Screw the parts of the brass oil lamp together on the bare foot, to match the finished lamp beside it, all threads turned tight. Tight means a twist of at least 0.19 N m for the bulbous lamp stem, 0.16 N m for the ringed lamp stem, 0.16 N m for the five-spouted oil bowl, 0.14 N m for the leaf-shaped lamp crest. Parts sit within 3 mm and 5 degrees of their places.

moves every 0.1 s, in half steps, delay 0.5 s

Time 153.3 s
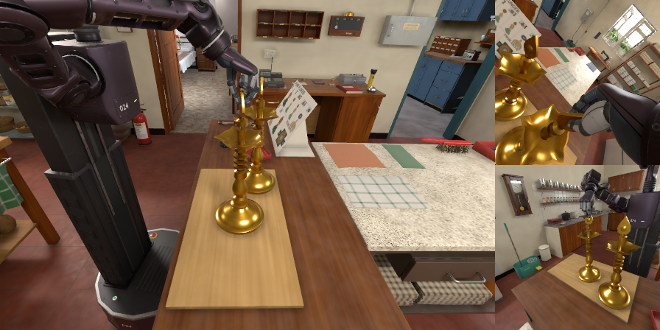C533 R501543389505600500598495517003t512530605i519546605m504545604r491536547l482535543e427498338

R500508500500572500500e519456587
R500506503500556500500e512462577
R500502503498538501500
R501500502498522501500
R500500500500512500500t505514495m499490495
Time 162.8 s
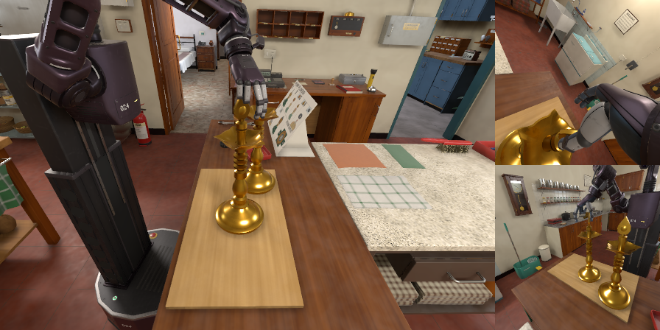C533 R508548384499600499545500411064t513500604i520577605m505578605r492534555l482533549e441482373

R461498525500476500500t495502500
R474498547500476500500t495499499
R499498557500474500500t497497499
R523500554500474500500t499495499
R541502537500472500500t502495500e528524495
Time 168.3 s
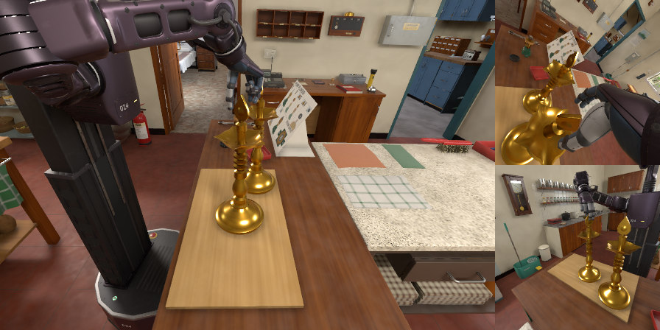C533 R501545389499600500567501574064t513501605i520577605m505578605r492534555l482533550e434511335

R500498503499498498500t500510500i500488500m500488500
Rt500510500i500488500m500488500
Rt500510500i500494500m500494500
Rt500501499m500498499
Rt500506499i500495499m500496499
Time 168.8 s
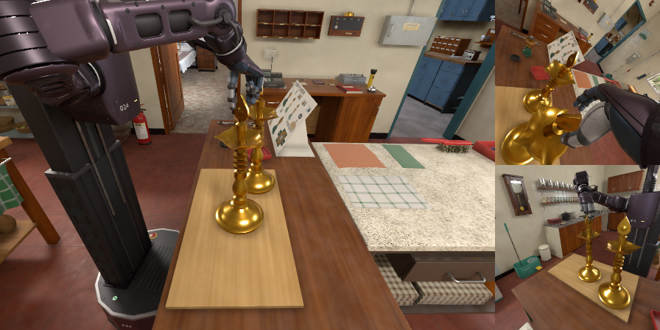C533 R501545389499600500567501575045t513509605i520567605m505567605r492534555l482533550e434511335

Rt500502499i500498499m500498499
Rt500508499i499496499m500497499r500500499
Rt500502500i500501500m500501500r500500501
R497500502t500502501i500497501m500497501
R498502504t500497501
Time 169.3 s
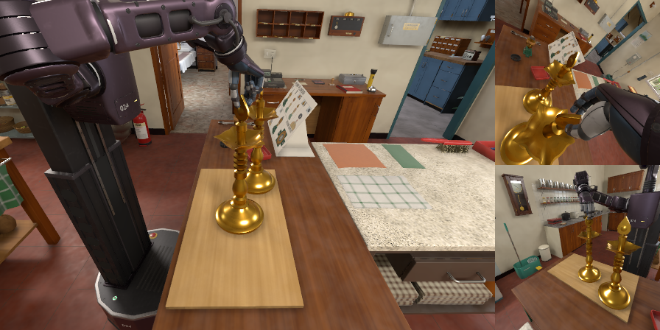C533 R502545389499600500566501575019t513522605i520554606m505554605r492534555l482533550e434511335

R498504504i500496500m500496500
R500504503i500494500m500495500
Ri500494500m500495500
Ri500495500m500495500
R498500504500502500500t500506499i499497499m500499499
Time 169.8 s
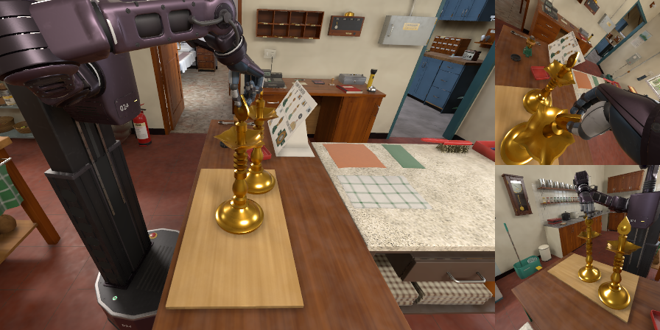C533 R502545389499600500566501575012t513526604i520551605m505551605r492534555l482533550e434511335

R497500502500506500500t501517495i498492496m499494496r500500498l501500499
R497500502500516500500t503528488i497487493m499489493l501500498
R498498501500530500500t505534482i496483490m499485490r500500497e486480500
R498498501500548500500t505532483i494484491l500500498
R497496502498562501500t505533483i493484492m498484490r500500498l500500498
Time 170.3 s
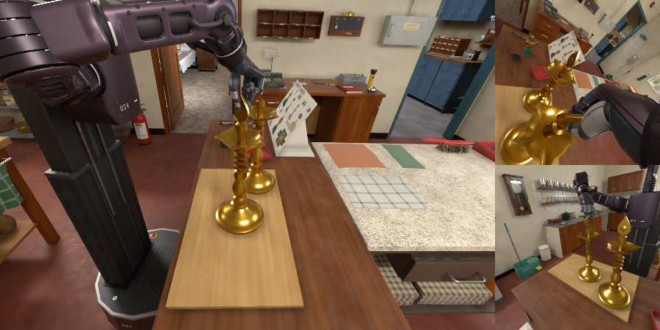C533 R502546389500600500566501575008t513524605i520545606m505545606r492534556l482533550e434511334

R498496501498570501500r500500498
R498498501499572498500i495482491r500500498l501501498
R498498501499574498500e496452529
R498498501499574498500r500500498l500500498
R498498501500574500500
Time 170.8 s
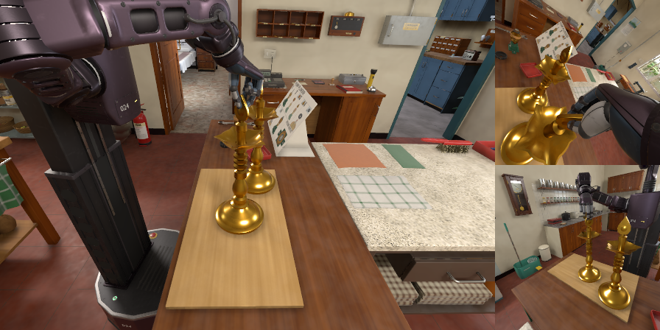C533 R502546389499600500579501561002t512529604i520543605m505544604r492534553l482533548e431508335

R497498500500576500500t509532482i496485492m497481488r500500498l500500498
R497498500498572501500
R497498500498566501500t512532482i497488493m497479487r500501498l500501499e519460555
R494498499498554501500e510458556
R494498499500546500500t515533482i497490494m497478486l500501500
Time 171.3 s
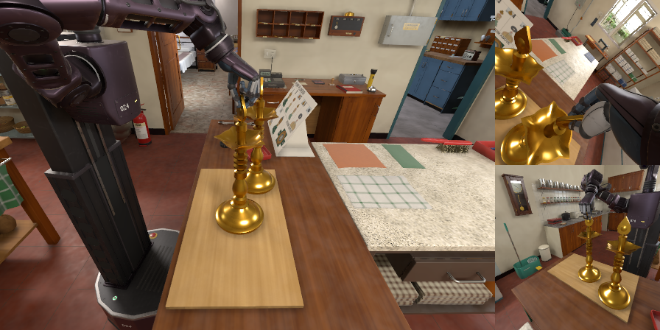C533 R502546389499600500600501498001t509529604i519540604m507546605r492534550l482534544e431496342

R494498499500532500500e505478535
R493498497500518500500t517533482i498491495r500501499
hold
R493498500500502503500t518533481
Rm497477484
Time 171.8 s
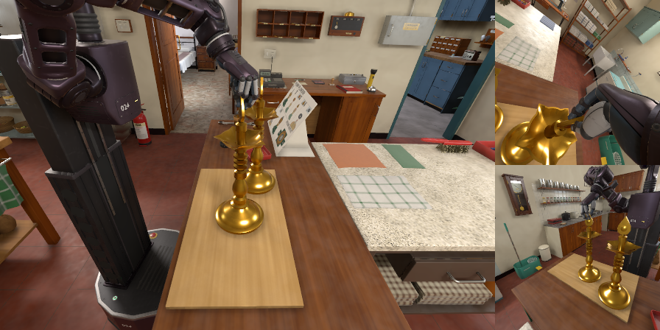C533 R502546389499600500585500447001t505529603i518538603m506548606r492535548l482534543e435487355

hold
Rt519534480m497477485
R494498499500510503500e501490516
R494498499500520503500e500480532
R493498500501526502500t520534480i499491496m497478486
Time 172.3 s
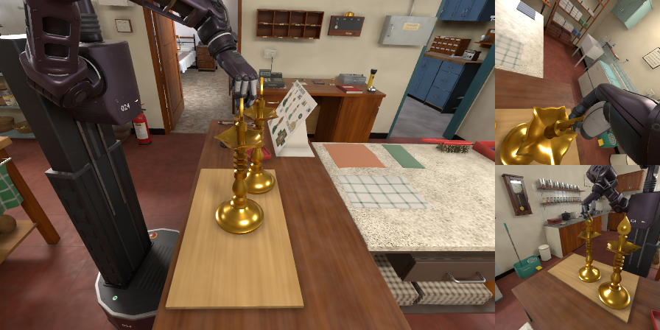C533 R502546389500600500579500438001t505529603i517538603m506548606r492536547l482535543e435486357

R493498500501526502500
R493498497501518502500m497476484
hold
R492498499500504503500
hold
hold
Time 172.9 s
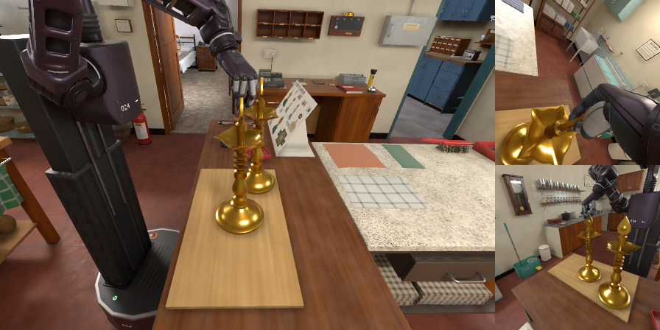C533 R502546389500600500571500430001t505529603i517538604m507548606r492536547l482535543e435483361

R493498500500490503500t513519494i501496498m498487493
R493498500500480503500t499500500i500499500m500499500
R493496500501472502500t500498500i499502500m500502500
R494496502501472502500t499496500i499503500m499505500
R494490502501474502500t502490500i499513500m499509499r500500501l500500501e486502480
R494482502501480502500t505479501i499529500m500521498r500499505l501498502
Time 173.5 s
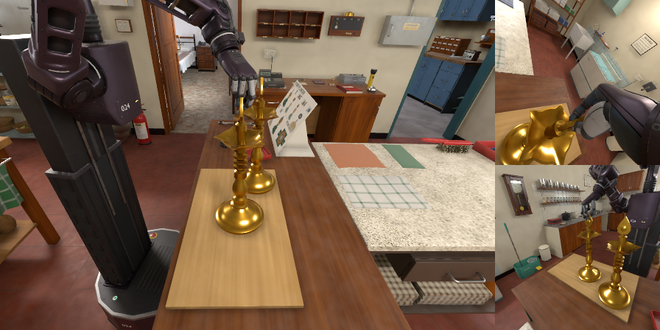C533 R502546389500600500567499426001t504529603i516538603m507548606r492536547l482535543e436483363

R497472502501488502500t506471501i501540498m499527499r500499504l500498505
R496464505t506472500i501540498m500530500l500499503
R485446506t504481499i502524499m499518500r500498503l500500502
R467432506500496500500i502508499r500498503l500500501
R440442505500484500500
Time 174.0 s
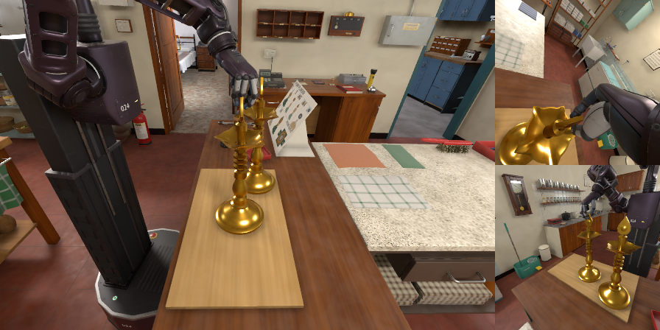C533 R502545388500600499581500441012t504525603i516545605m507553606r492536547l482535543e433484358

R417462507500470500500t501499500i502499501l500500501e432494455
R398480508500454500500i502500500r500501501l500500501e419508437
R389490509501444502500l500500501e417524426
R402496510501446502500l500500501
R425498508500454503500r500500501l501500502
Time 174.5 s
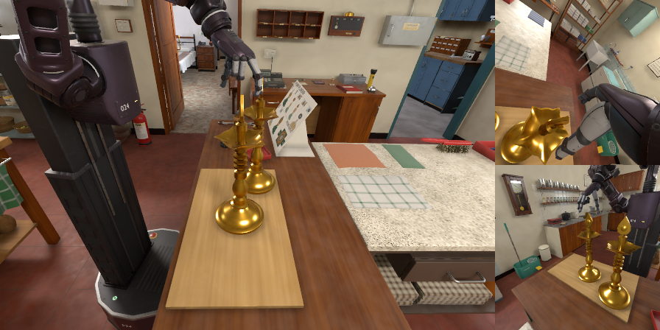C533 R499534389499600500584500446080t512491604i518590604m506589605r492533553l482533547e428481356

R454500508500466503500
R477500506501476502500
hold
hold
R500500503
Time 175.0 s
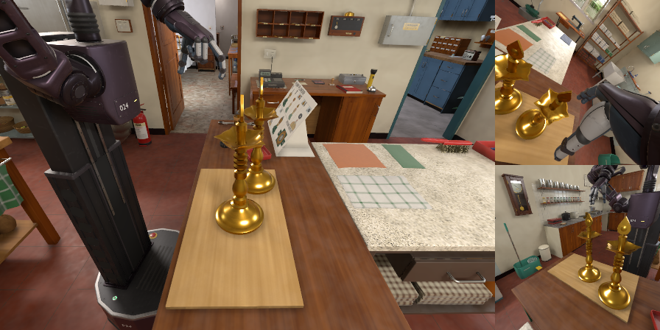C533 R475529390500600500598500480080t513490603i520589604m506589605r492534555l482533549e410484341

hold
hold
hold
hold
hold
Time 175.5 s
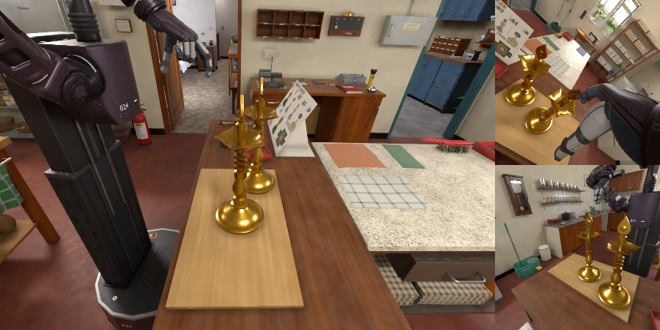C533 R469529390500600500600501498080t513490603i520589604m506589605r492533555l482533550e406489336

hold
hold
hold
hold
hold
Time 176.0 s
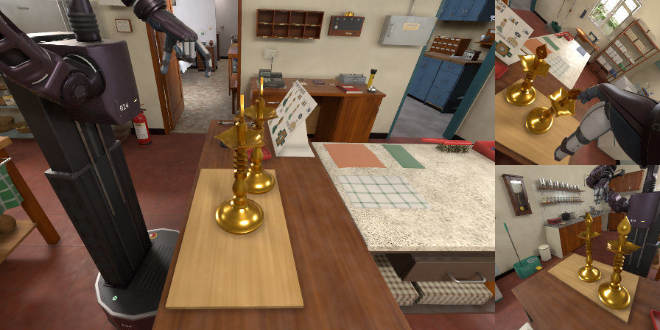C533 R469529390499600500600501497080t513490603i520589604m506589605r492533555l482533550e406489336

hold
hold
hold
hold
hold
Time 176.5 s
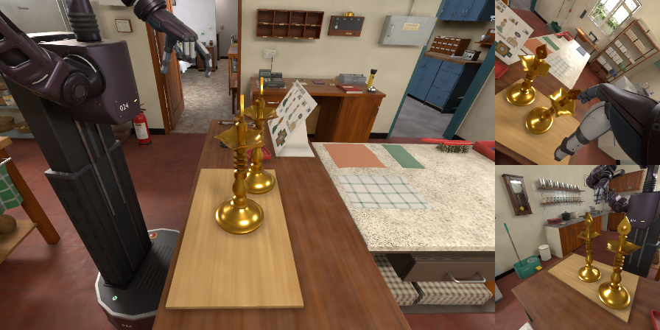C533 R469529390499600500600501497080t513490603i520589604m506589605r492533555l482533550e406489336

done
